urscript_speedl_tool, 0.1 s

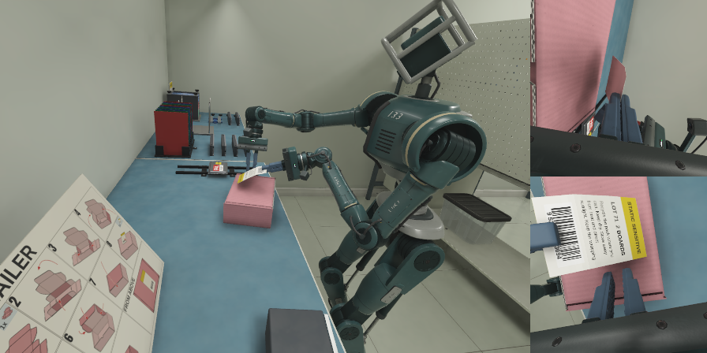R -17 409 977, 0 93 -36, -100 1 2, 12. L 36 379 915, -95 31 3, -31 -95 2, 0. Base. Camera 532, 4 41 91, 100 -9 0

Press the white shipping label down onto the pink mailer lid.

speedl(in_tool([0.000, 0.000, 0.000, 0.00, 0.00, 0.00]), a=5) # right
rq_move(227) # right
speedl(in_tool([0.000, 0.000, 0.000, 0.00, 0.00, 0.00]), a=5) # left
rq_move(255) # left
set_base([0.000, 0.000, 0.00])
